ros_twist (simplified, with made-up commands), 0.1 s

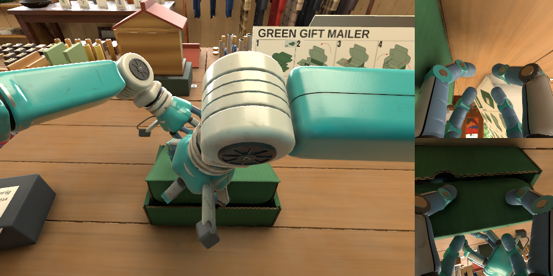R 372 27 113, 38 26 -89, 58 68 45, 76, tips 0 -48 123, 41 0 123, 0 41 123, -46 0 123. L 541 16 57, 10 -62 -78, 61 66 -45, 30, tips 0 22 123, 22 0 124, 0 -21 123, -22 0 123. Base. Head 0 42. Camera 159 0 395, 74 0 -67, 0 -100 0

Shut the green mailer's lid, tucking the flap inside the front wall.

right_twist: {linear: {x: -0.072, y: 0.000, z: -0.026}, angular: {x: 0.00, y: -0.09, z: -0.02}}
right_gripper: {position: 0.078}
right_thumb: {thumb_x: 0.000, thumb_y: -0.013, thumb_z: -0.004}
right_index: {index_x: 0.000, index_y: 0.000, index_z: 0.000}
right_middle: {middle_x: 0.000, middle_y: 0.000, middle_z: 0.000}
right_ring: {ring_x: -0.009, ring_y: 0.000, ring_z: -0.003}
left_twist: {linear: {x: 0.000, y: 0.000, z: 0.000}, angular: {x: 0.00, y: 0.00, z: 0.00}}
left_gripper: {position: 0.030}
left_thumb: {thumb_x: 0.000, thumb_y: 0.000, thumb_z: 0.000}
left_index: {index_x: -0.002, index_y: 0.000, index_z: -0.011}
left_middle: {middle_x: 0.000, middle_y: 0.000, middle_z: 0.000}
left_ring: {ring_x: 0.000, ring_y: 0.000, ring_z: 0.000}
cmd_vel: {linear: {x: 0.000, y: 0.000}, angular: {z: 0.00}}
head: {pan: 0.00, tilt: 0.00}
